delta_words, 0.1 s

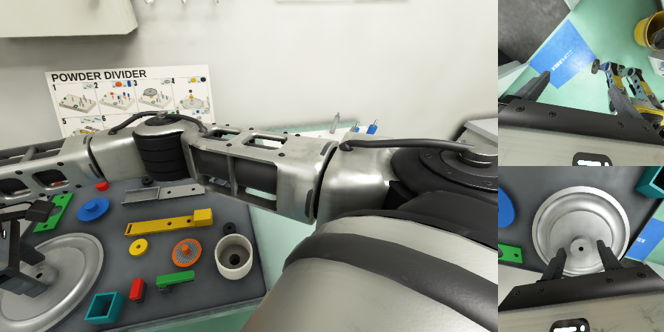R -384 377 132, 0 100 -1, 66 -1 -75, 58. L -428 225 -287, 0 100 0, 68 0 73, 110. Base. Head -47 42. Camera 423, 0 67 74, 100 0 0

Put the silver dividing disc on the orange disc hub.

R down 10 L right 0 B500500500
